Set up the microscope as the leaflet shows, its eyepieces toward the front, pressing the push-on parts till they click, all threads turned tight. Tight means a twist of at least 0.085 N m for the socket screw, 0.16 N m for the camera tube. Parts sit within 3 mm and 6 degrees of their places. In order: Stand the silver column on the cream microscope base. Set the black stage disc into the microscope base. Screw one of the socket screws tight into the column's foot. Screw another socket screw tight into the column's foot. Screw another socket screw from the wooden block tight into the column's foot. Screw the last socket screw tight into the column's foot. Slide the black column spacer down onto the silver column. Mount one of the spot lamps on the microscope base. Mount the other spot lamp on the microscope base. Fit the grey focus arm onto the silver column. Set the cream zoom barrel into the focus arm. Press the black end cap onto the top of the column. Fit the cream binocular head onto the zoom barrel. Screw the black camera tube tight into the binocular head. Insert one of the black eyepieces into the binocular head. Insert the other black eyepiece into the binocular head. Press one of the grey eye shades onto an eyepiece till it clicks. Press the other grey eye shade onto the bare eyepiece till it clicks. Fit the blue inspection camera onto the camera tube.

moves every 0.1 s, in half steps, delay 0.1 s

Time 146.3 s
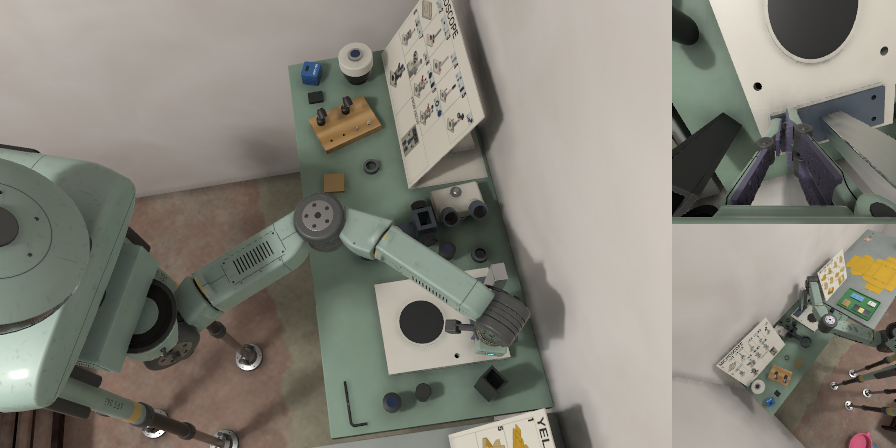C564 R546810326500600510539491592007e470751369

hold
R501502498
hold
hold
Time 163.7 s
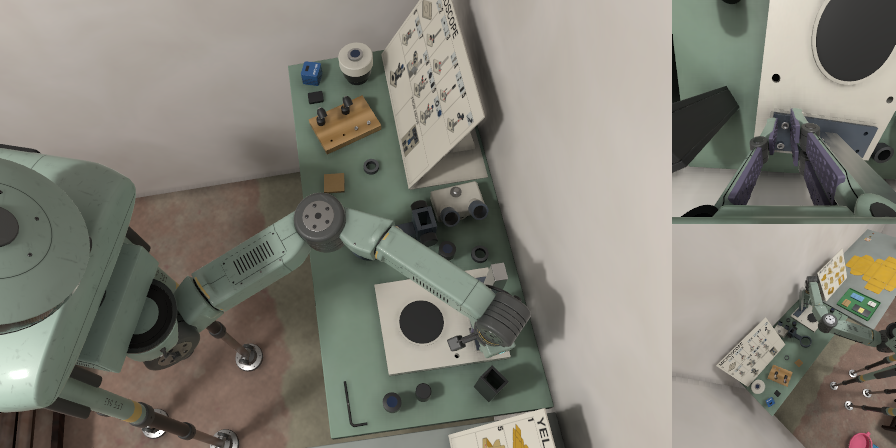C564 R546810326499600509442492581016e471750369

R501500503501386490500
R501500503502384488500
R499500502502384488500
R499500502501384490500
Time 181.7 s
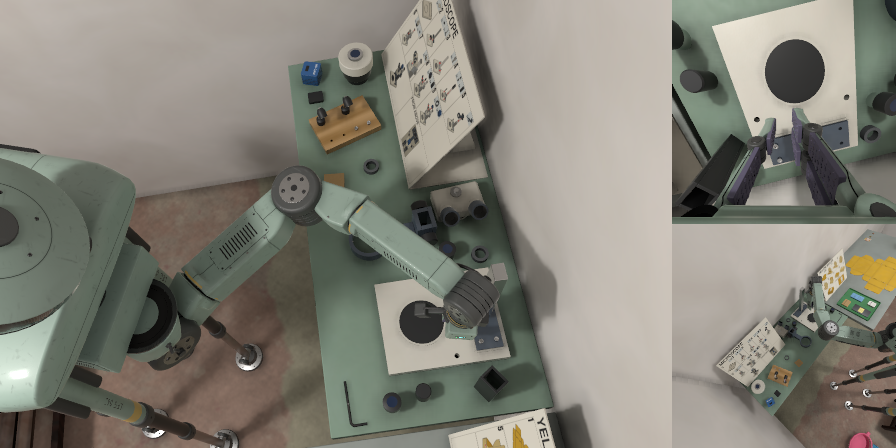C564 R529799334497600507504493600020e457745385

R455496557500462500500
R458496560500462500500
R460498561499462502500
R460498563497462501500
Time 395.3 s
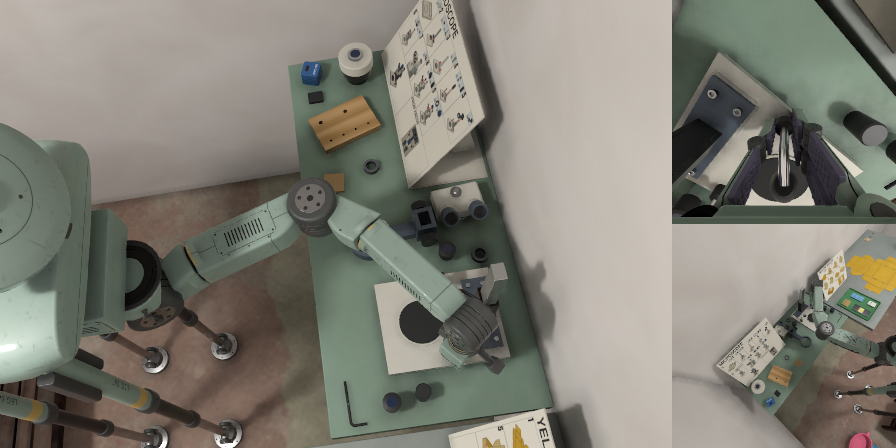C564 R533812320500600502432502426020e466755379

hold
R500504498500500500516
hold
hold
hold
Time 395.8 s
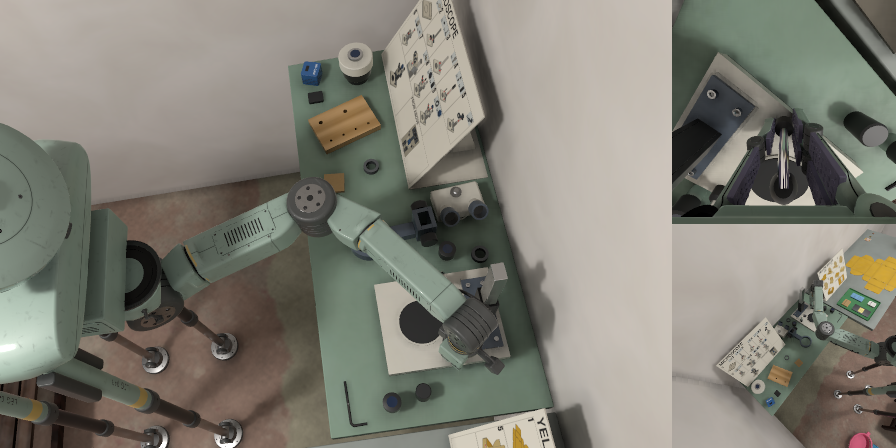C564 R533813320500600502432502426026e466755379

hold
hold
hold
hold
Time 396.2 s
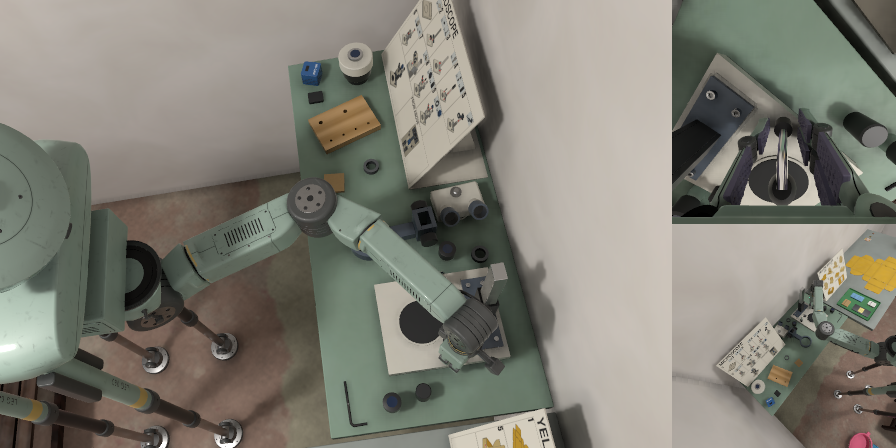C564 R533813320500600502432502426036e466755379

R500488500
R500470500
R500446500
R500432500
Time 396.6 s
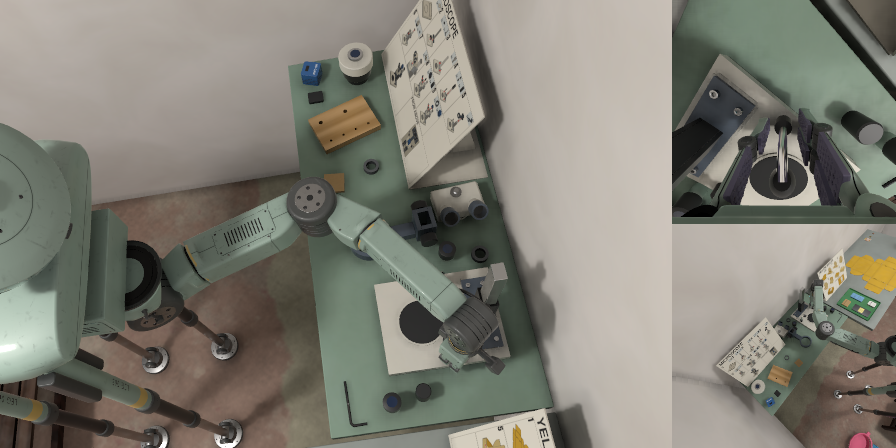C564 R533809320500600502432501426036e466752379

R502424498
R498426502500498500519
R489438518498492498500
R477444541494484494500e472484551
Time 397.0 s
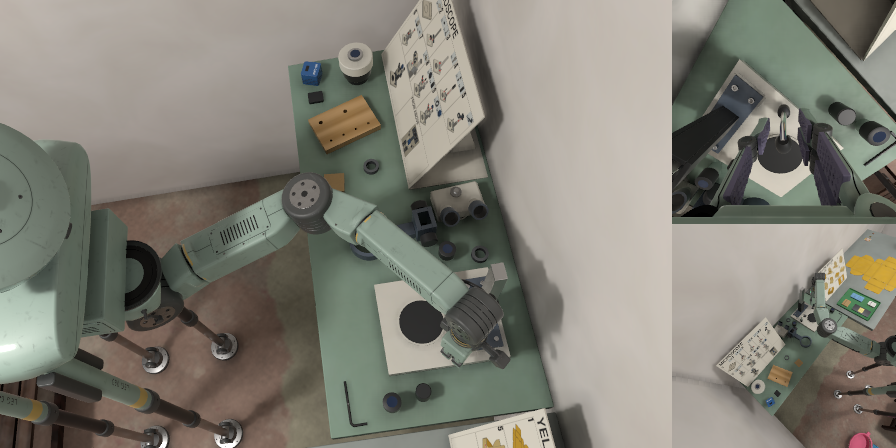C564 R533794320500600502433502426038e465745379

R464464565492476490500e451494586
R453478584490470486500
R447490594489468484500
R445496596489466484500
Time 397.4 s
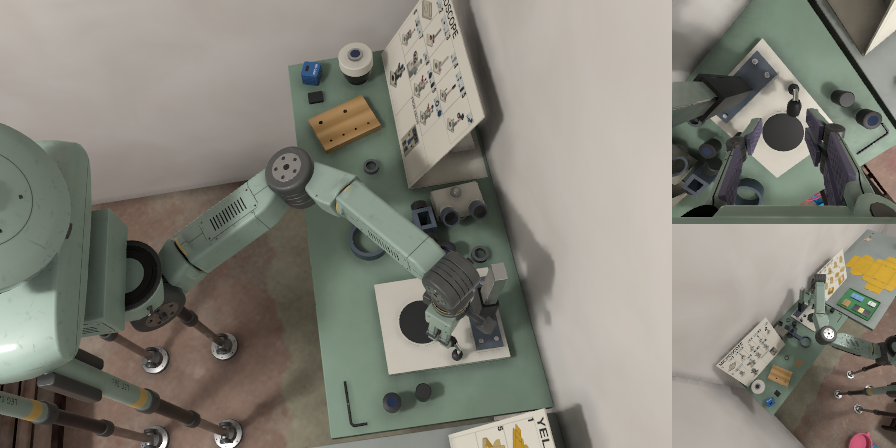C564 R524787336511599496450502414055e452744399

R445502596491466484500
R445504596491466484500
R447506592494468486500
R449508594496466486500e400524565
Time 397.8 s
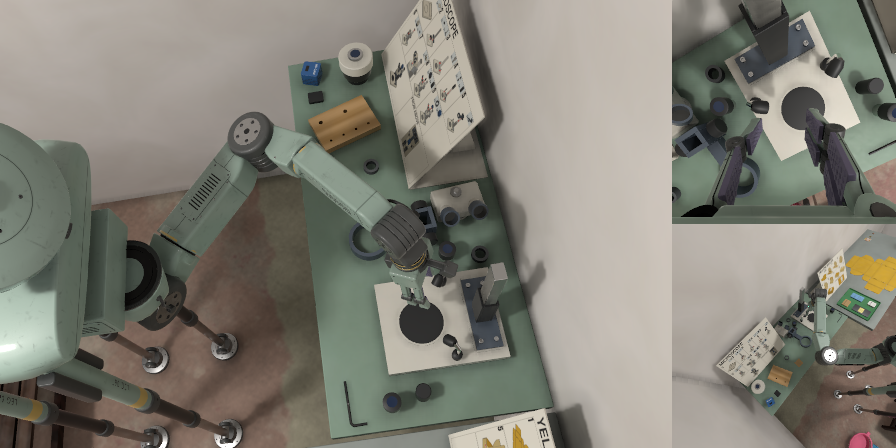C564 R514787354523597494470501405055e431746418

R447512596495466484500e392528560
R447516594497468482500
R449520594499468482500
R449526590499466482500
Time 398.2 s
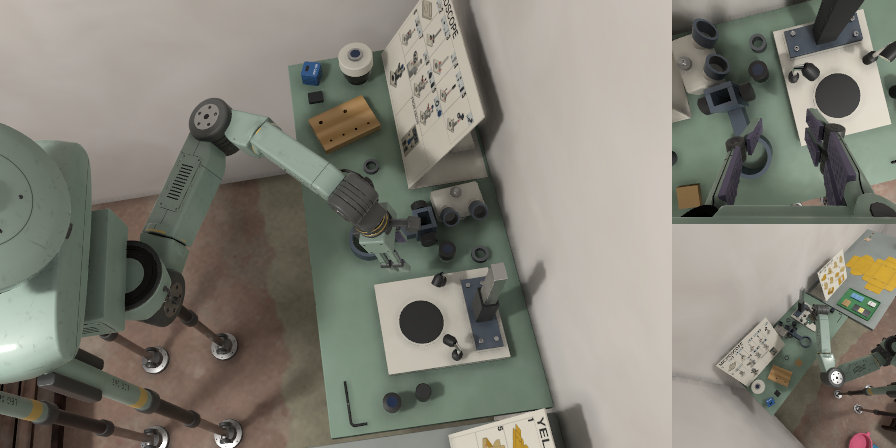C564 R503790373536593498493501400055e408752429

R451538588499466484500
R457548580501468484500
R468550559502474486500
R481542535502480490500
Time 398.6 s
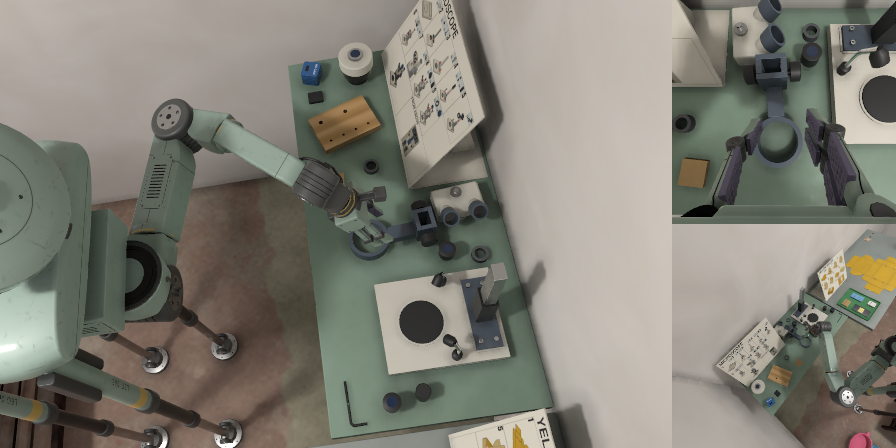C564 R493799391547588509518500402055e388760432

R491526516
hold
hold
hold
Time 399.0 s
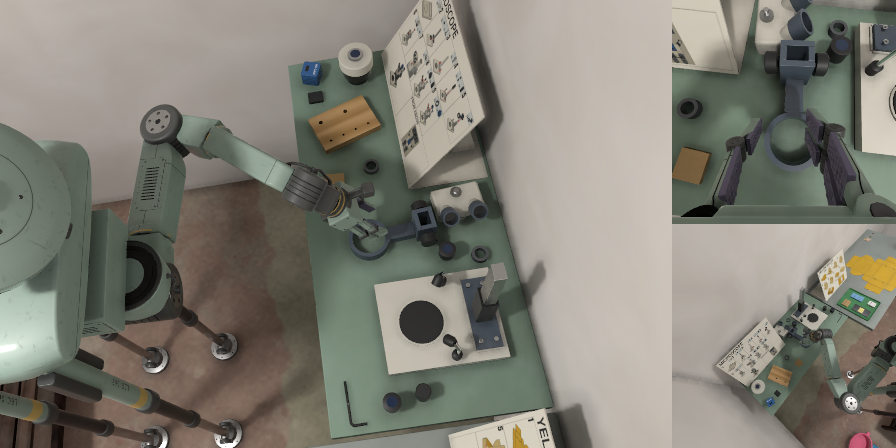C564 R492802393549587511523500403055e385762432

hold
hold
R502500502
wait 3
R510494498500500496500
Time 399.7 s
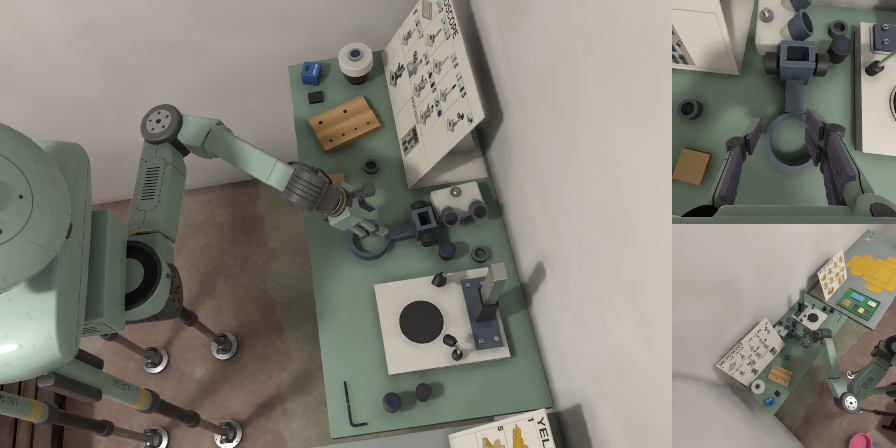C564 R492802394549587511523500403055e385762432

R524492497502502494500
R544500494502504492500
R554512492502504490500
R542522493502502490500
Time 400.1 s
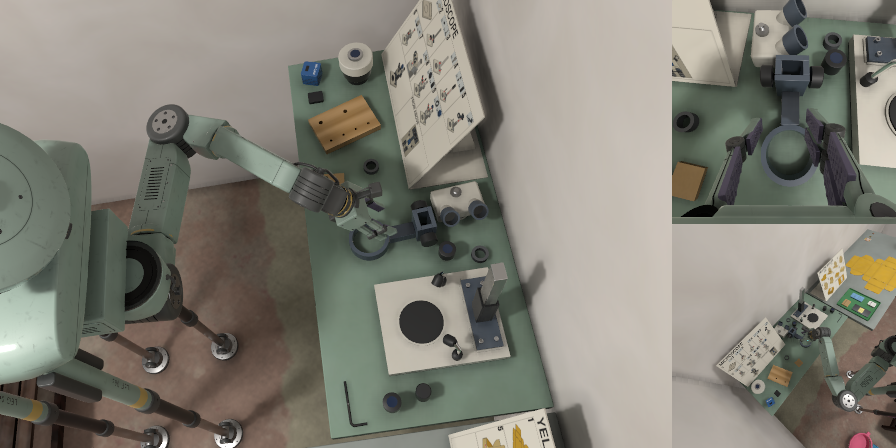C564 R501803392554583511521500402055e390764432

R526522493502502492500
R510516498502502496500
hold
hold
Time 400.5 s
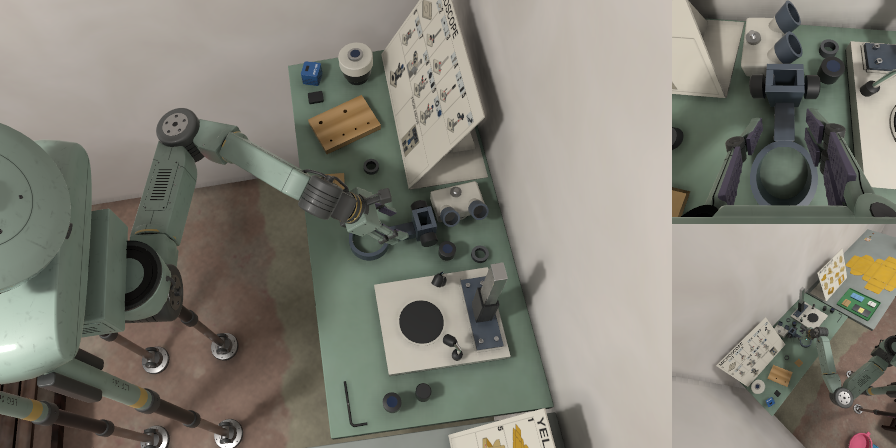C564 R503806392556582511520500402055e392766432

R500500500
R500502500
R504514500
R508526502
R512538502
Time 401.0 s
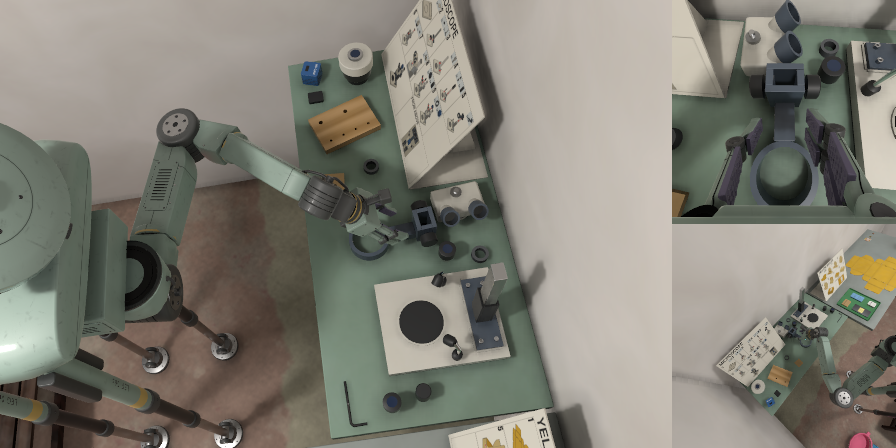C564 R504808392556582511520500402055e393768432

R512542502
R510534502
R506520502
R502508502
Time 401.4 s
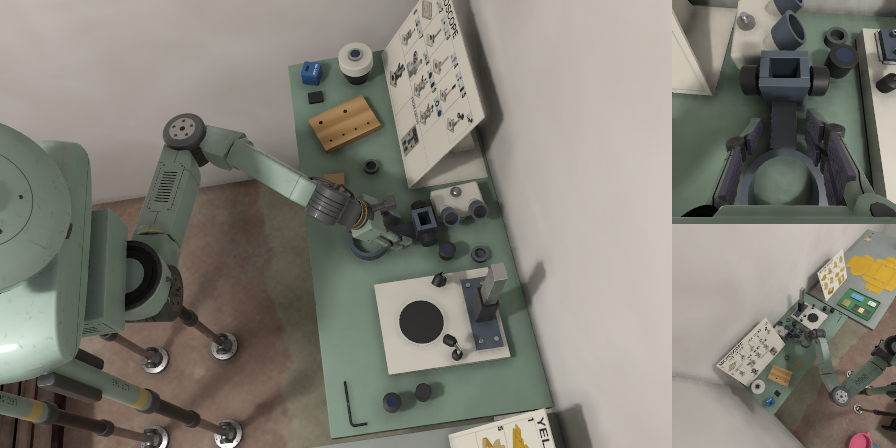C564 R506815392556582511520500402055e394771432

R500504500
hold
R500500500500500500464
hold
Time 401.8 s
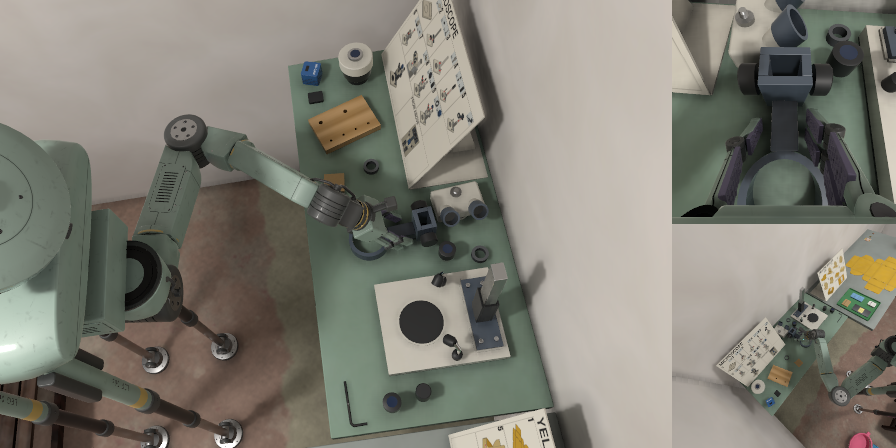C564 R506816392556582511520500402055e394772432

hold
hold
hold
hold
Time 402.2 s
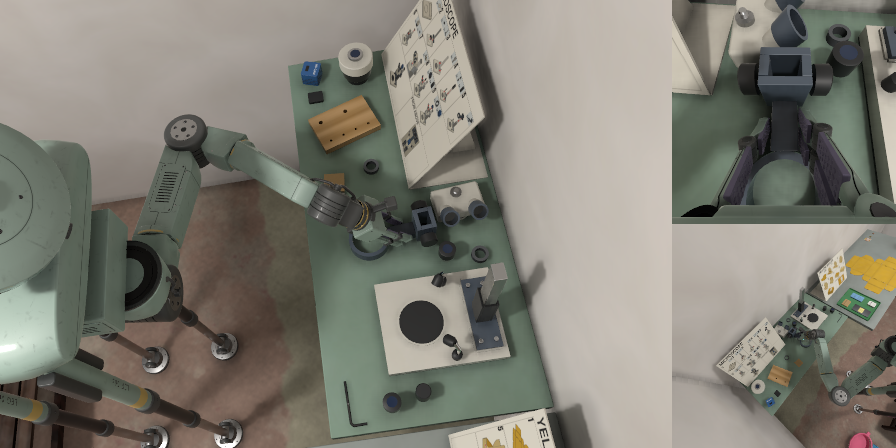C564 R506816392556582511520500402032e394772432

hold
hold
hold
hold
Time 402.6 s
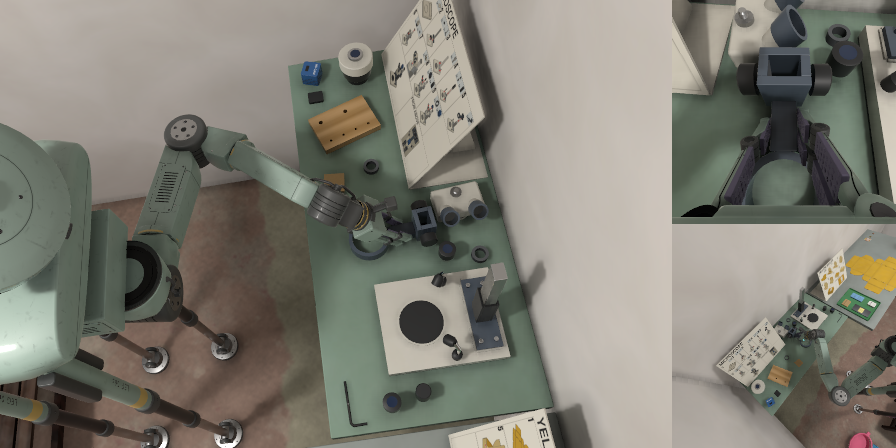C564 R506816392556582511520500402032e394772432

hold
hold
R500488500
R500472500
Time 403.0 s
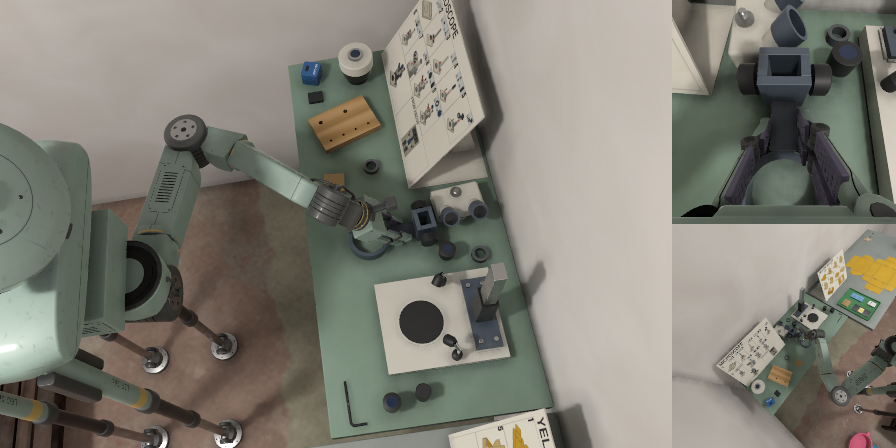C564 R506815393556582511520500402032e394771432

R502442498
R502416496
R504396490500502498500
R507394484
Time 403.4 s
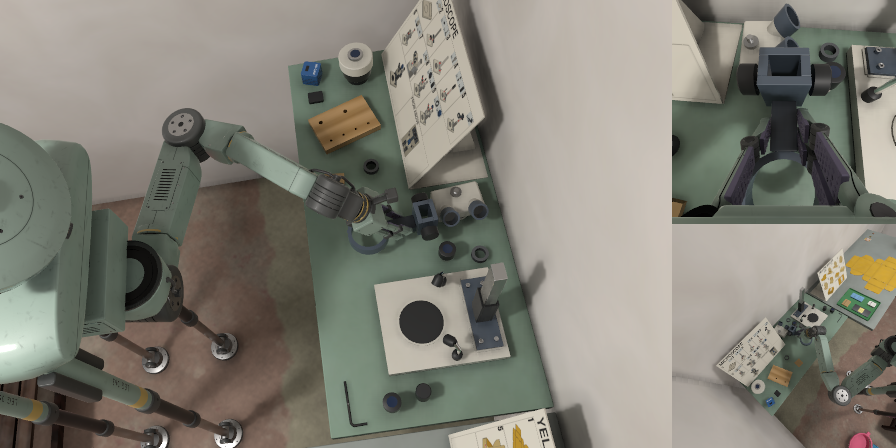C564 R506798391555583511519500402032e396763432

R511392478500502498500
R515396471502502498500
R519400465502504498500
R521404459
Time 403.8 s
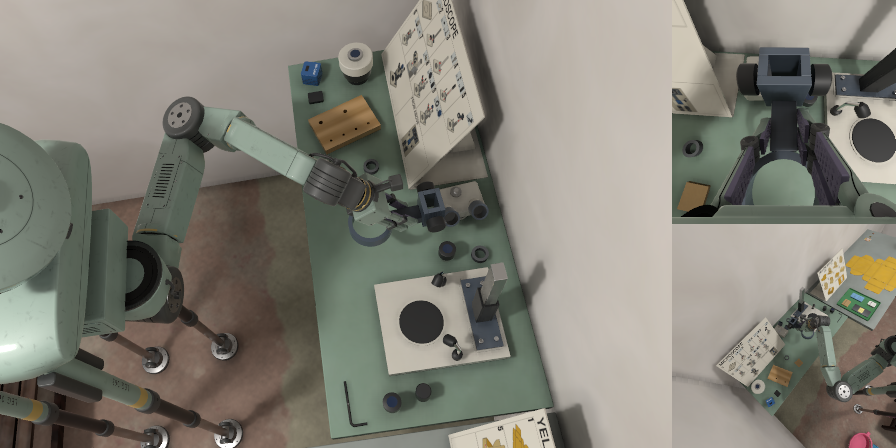C564 R510778385555583510517500401032e403751430

R522408455
R526408451500502496500
R528412445
R530418441500502498500
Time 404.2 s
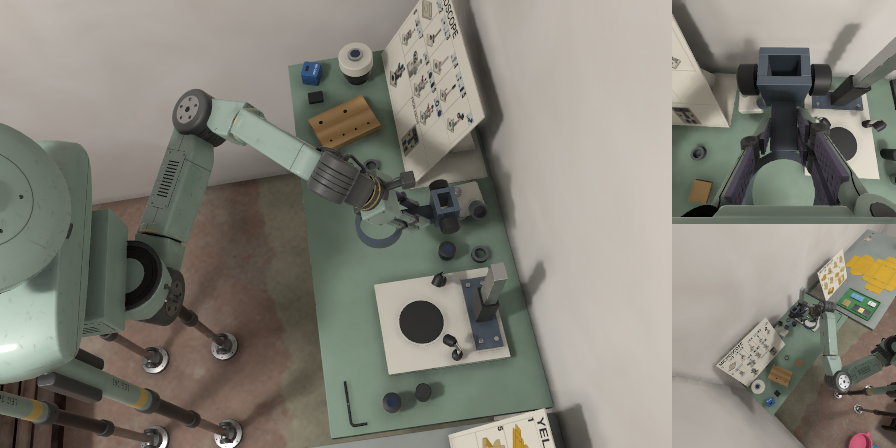C564 R515760374556582509516500401032e413739424

R532424437
R536424431500502498500
R536432429
R535438427500504498500e566476450
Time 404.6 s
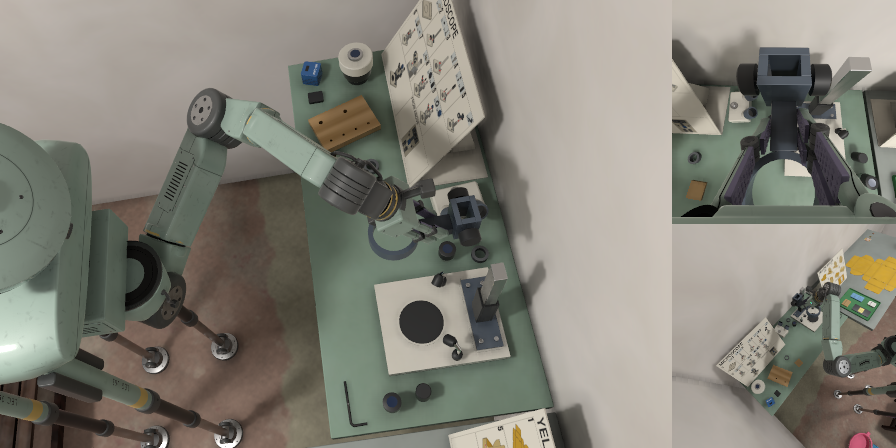C564 R522747362556583508515500401032e426728414

R530454439e565500458
R524468455e549502466
R513480476
hold
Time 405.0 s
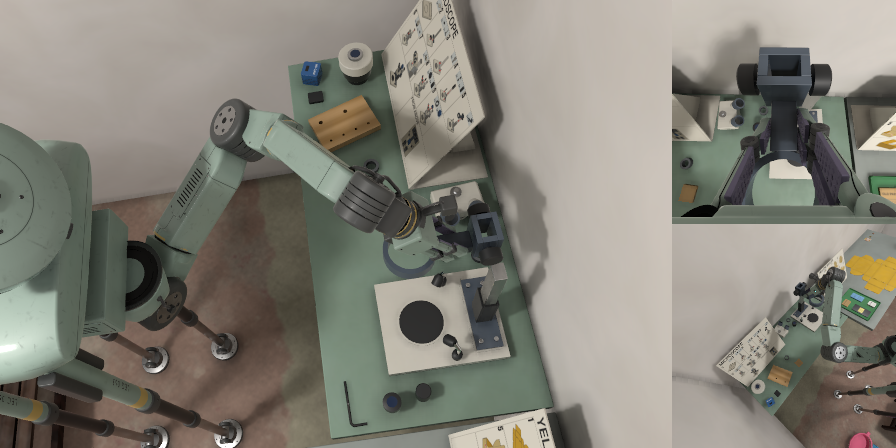C564 R527740352556583508514500401032e436727407

hold
hold
R508492486
R515488467500502498500
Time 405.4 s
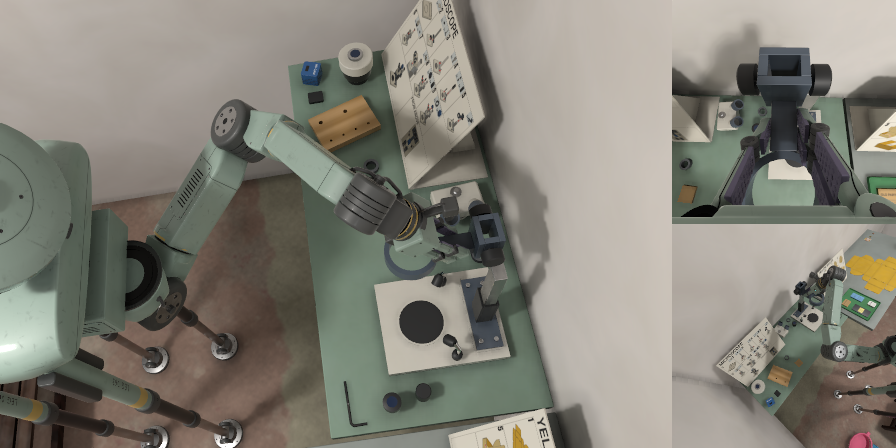C564 R528739350556583508514500401032e437727406

R524496449
R526508445
R521518457
R509518476
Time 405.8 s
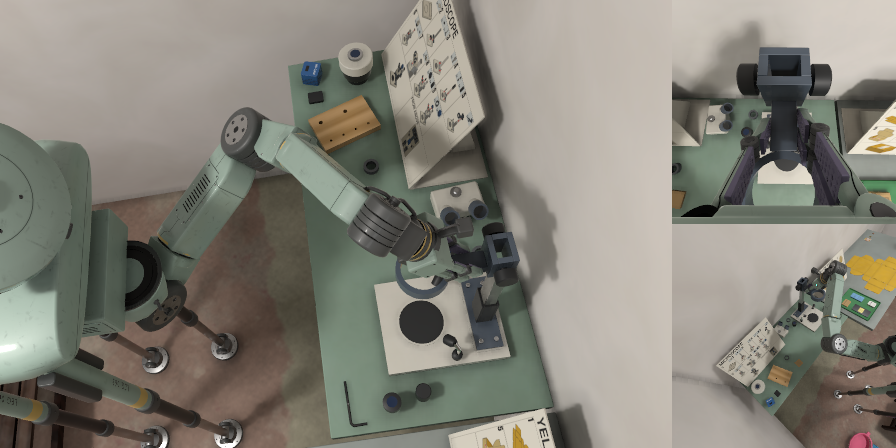C564 R533742341556582507513500401032e443726399

R502512494
R498502500500502498500
hold
hold
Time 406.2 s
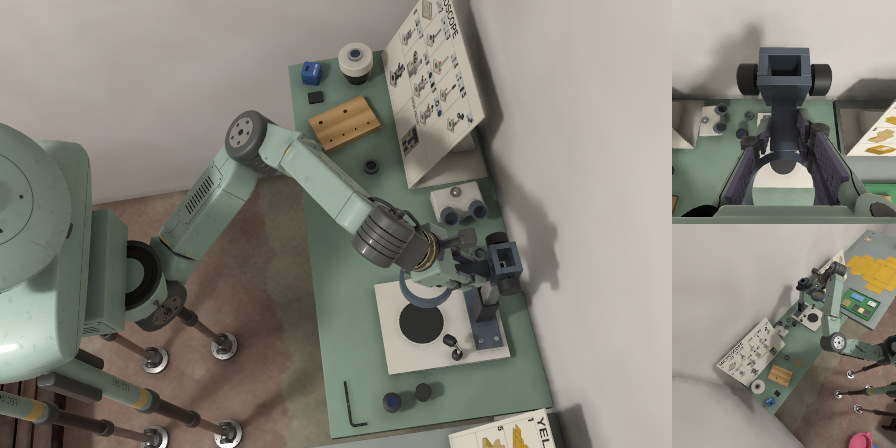C564 R533744340556582507512500401032e443727400

hold
hold
hold
R498494498
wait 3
R498498502
R498502502502498498500
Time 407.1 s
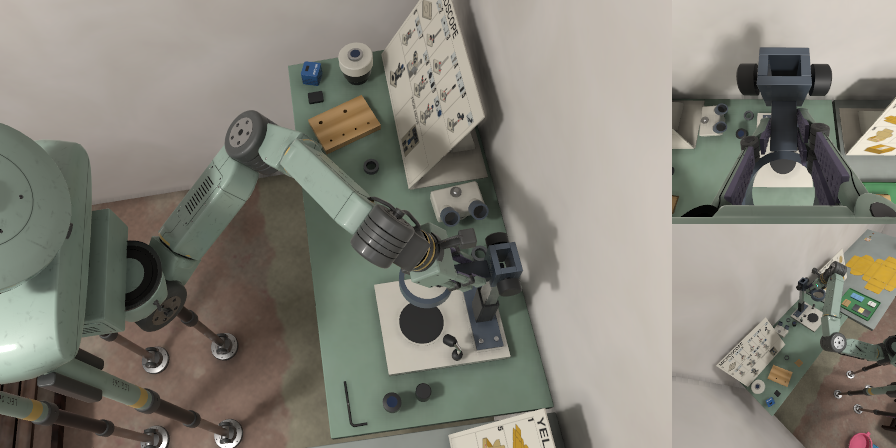C564 R533744340556582507512500401032e443727400

R500506502
R500508500
R498506500
R498504500
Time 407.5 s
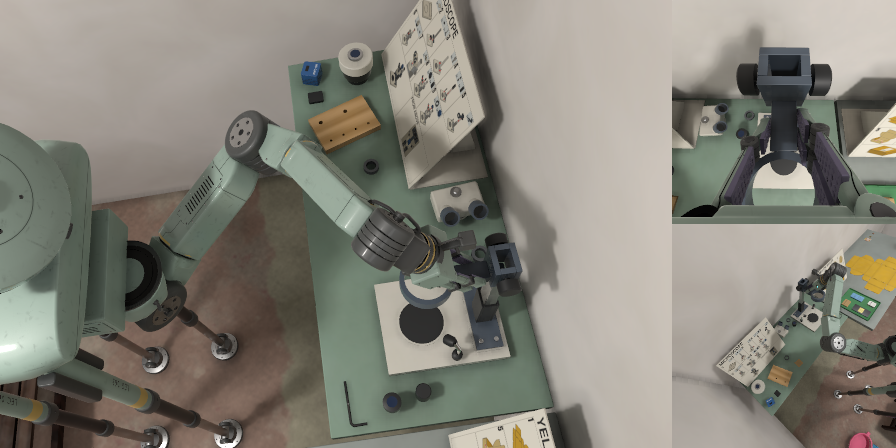C564 R533746340557582508513501401032e443727400

hold
hold
hold
R498502500
R498512500
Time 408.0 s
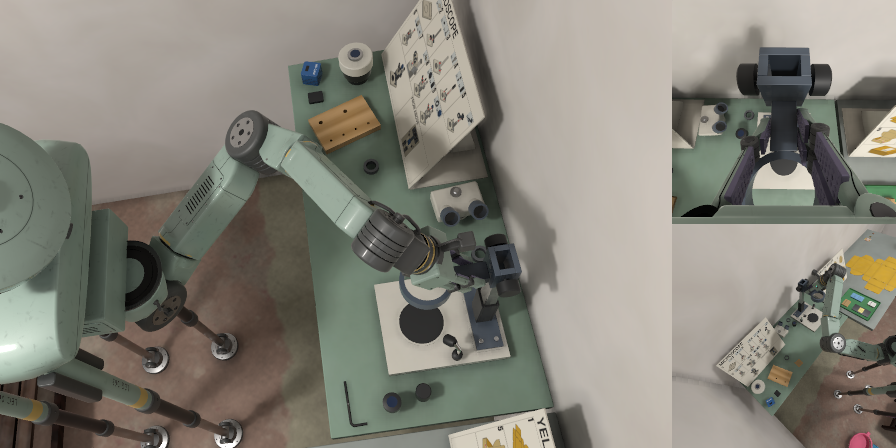C564 R533746340557582508513501401032e443728400

R498526500500500498500
R498538500
R498554500
R498566500
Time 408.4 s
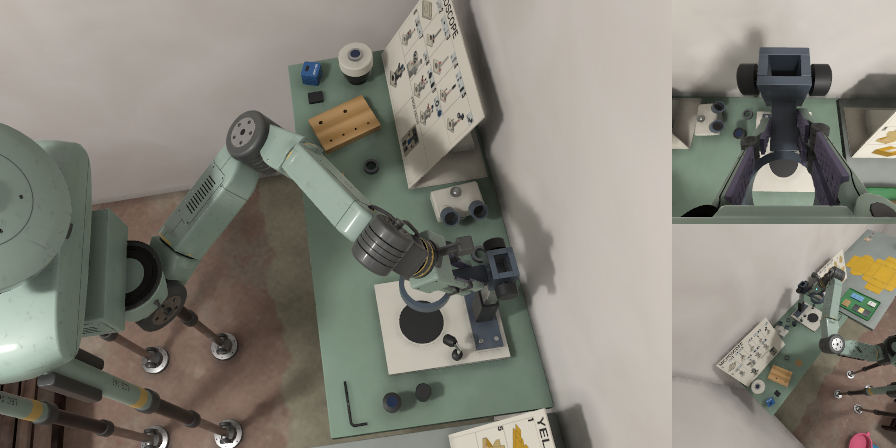C564 R533753340557582508513501401032e443731402

R498574500
R498574500
R498570500
R498564500e504540512
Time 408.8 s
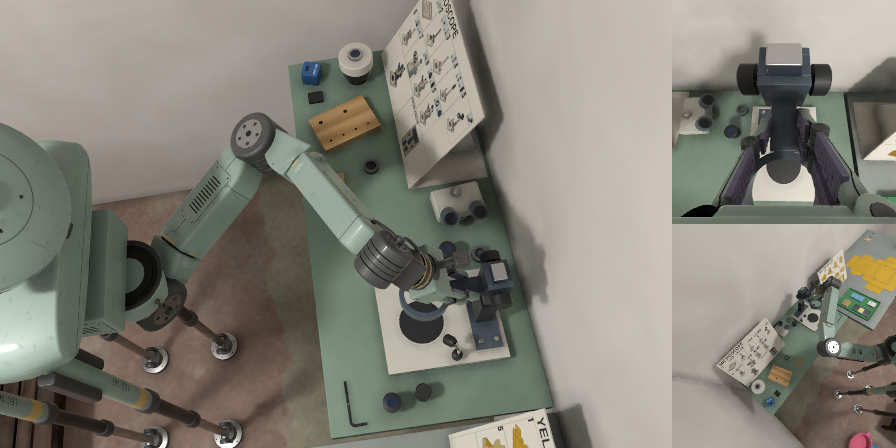C564 R533771340557582508513500401032e443738406

R498550500e504534508
R500536498e502522506
R498522500e500508502
R498510500
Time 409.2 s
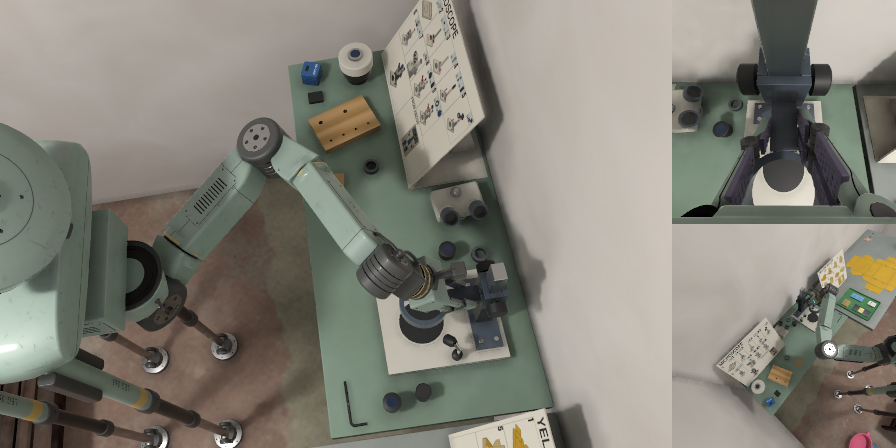C564 R533780340557582508513500401032e444744407

hold
R500498500
hold
hold
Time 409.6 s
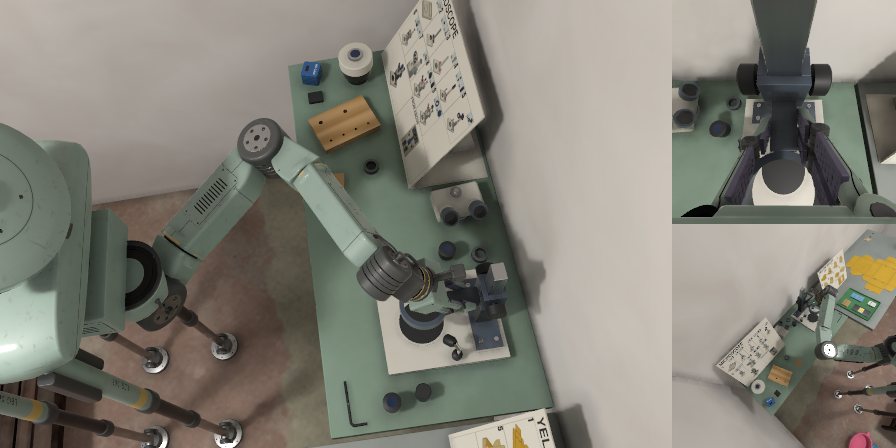C564 R533781340557582508513500401032e444744407

R500500500500500500511
hold
hold
hold
hold
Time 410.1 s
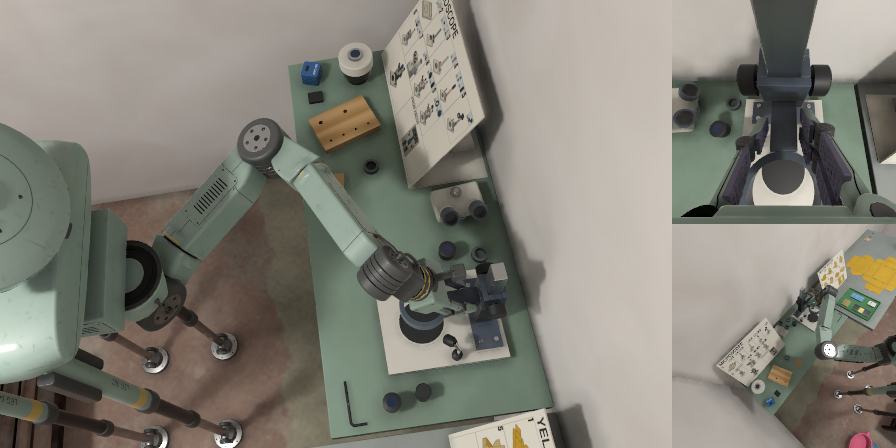C564 R533781340557582508513500401043e444744407

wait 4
R500502500
hold
hold
hold
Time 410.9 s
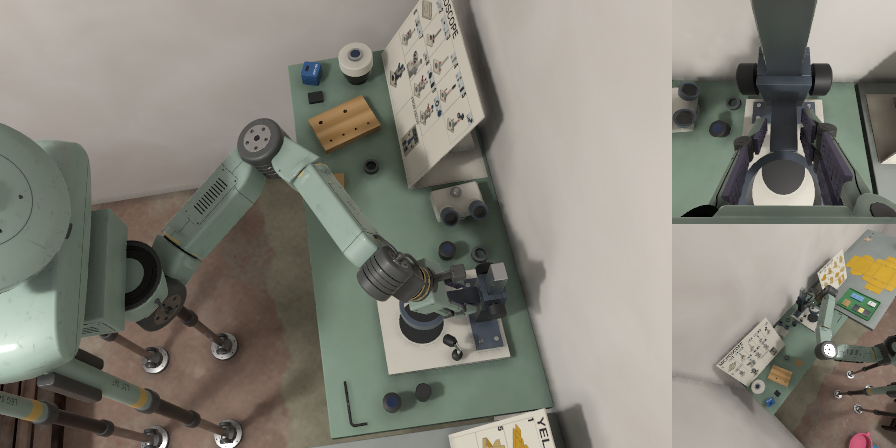C564 R533781340557582508513500401043e444744407

R492488498
R482472499500500500540
R470456505500498500540
R465448519500494500540
R466454547500484502540
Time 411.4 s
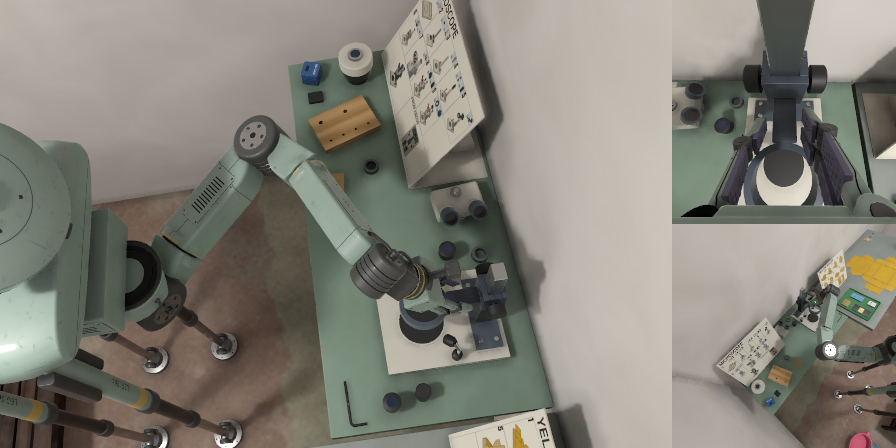C564 R528773342557582509515500401054e441740408

R471464579500476502540
R473482597500472502540
R474494609500470502540
R474502609498470502532
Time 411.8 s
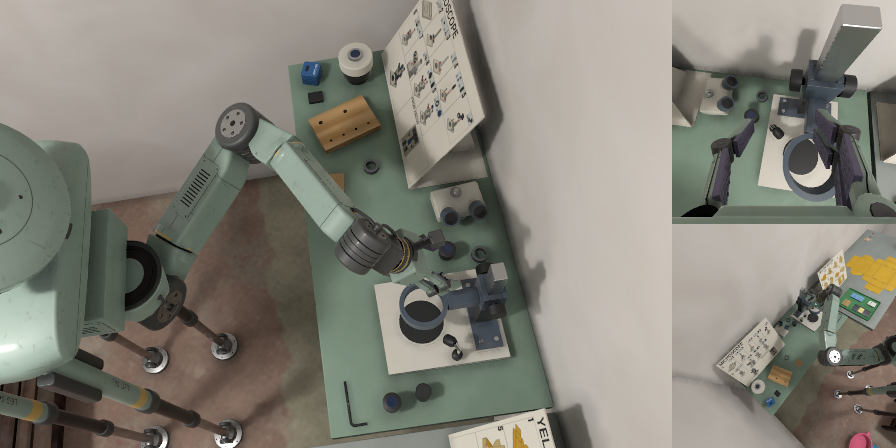C564 R522768360554582519533500406089e431737415

R472506611498470502500
R472508609500472502500
R472510609500470502500
R472512609500470502500
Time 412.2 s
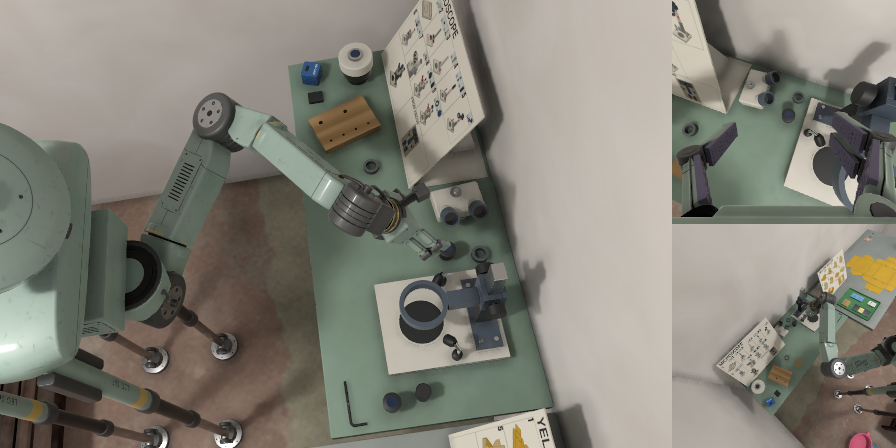C564 R517770380549583527549500413112e419739422

R472512609500470502500
R472512609500470502500
R472514611500470502500e459514517
R474516607500470502500
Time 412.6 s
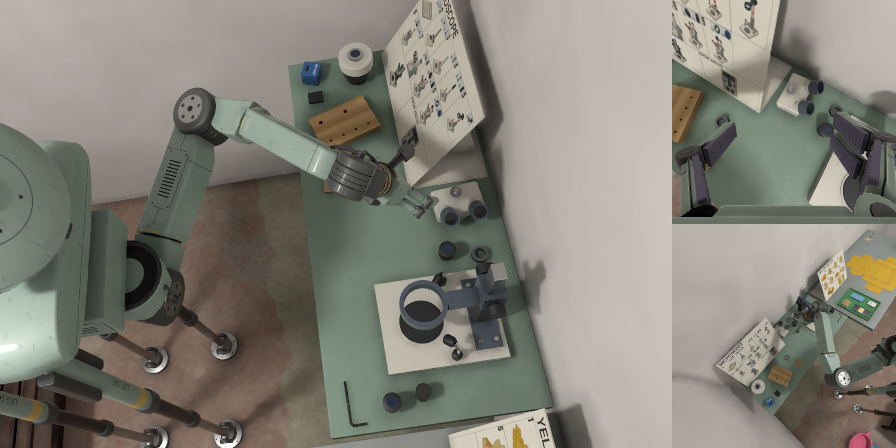C564 R510772405540584537569500427112e409741426

R472516609500470502500
R472514607500470500500
R472516607498470500500
R472518605498470500500
